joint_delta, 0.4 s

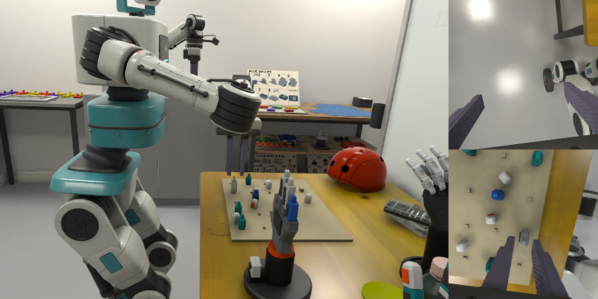R joints 72 25 -85 112 -106 94 -5, 366 -55 82, 0 0 -100, -100 -2 0, 28. L joints 107 102 -74 139 -66 113 -138, 220 381 275, 0 0 -100, 0 -100 0, 128. Torso joints 331. Base. Camera 265 -973 432, 7 95 -29, 100 -5 5

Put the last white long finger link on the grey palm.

R469499472480459467488500 B500500500
